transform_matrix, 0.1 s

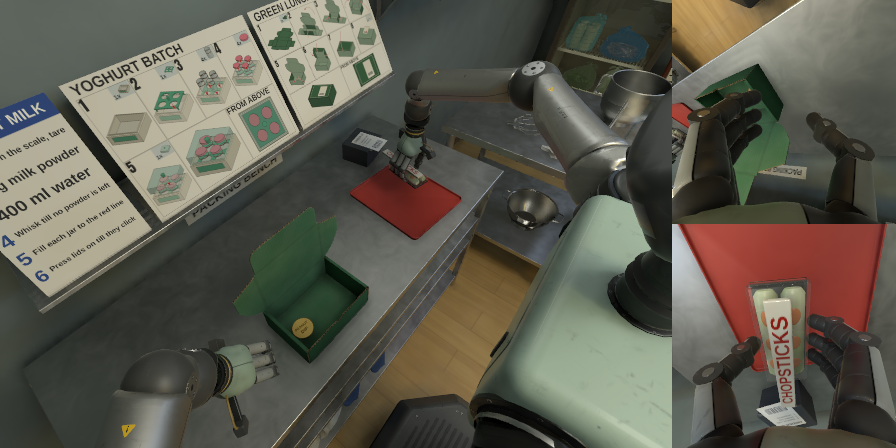R 584 -526 104, 1 -1 -100, 26 96 -1, 53, tips 0 -37 145, 23 34 147, 0 34 147, -23 34 147. L 471 253 197, 16 -34 -93, 54 82 -20, 52, tips 0 36 145, 23 -34 147, 0 -34 147, -23 -34 147. Base. Camera 174 314 886, 44 -49 -76, -77 -63 -4
right matrix: -0.964 0.264 0.005 0.584 0.264 0.964 -0.010 -0.526 -0.008 -0.009 -1.000 0.104; gripper: 0.053; thumb: 0.000 -0.037 0.145; index: 0.023 0.034 0.147; middle: 0.000 0.034 0.147; ring: -0.023 0.034 0.147
left matrix: -0.825 0.540 0.164 0.471 0.467 0.816 -0.341 0.253 -0.318 -0.205 -0.926 0.197; gripper: 0.052; thumb: 0.000 0.036 0.145; index: 0.023 -0.034 0.147; middle: 0.000 -0.034 0.147; ring: -0.023 -0.034 0.147
base: 0.000 0.000 0.000

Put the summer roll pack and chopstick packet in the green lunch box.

right matrix: -0.990 0.143 0.013 0.579 0.143 0.990 -0.019 -0.506 -0.016 -0.017 -1.000 0.126; gripper: 0.038; thumb: 0.000 -0.024 0.142; index: 0.023 0.027 0.146; middle: 0.000 0.027 0.146; ring: -0.023 0.027 0.146
left matrix: -0.825 0.540 0.164 0.471 0.466 0.816 -0.342 0.253 -0.319 -0.206 -0.925 0.197; index: 0.023 -0.033 0.147
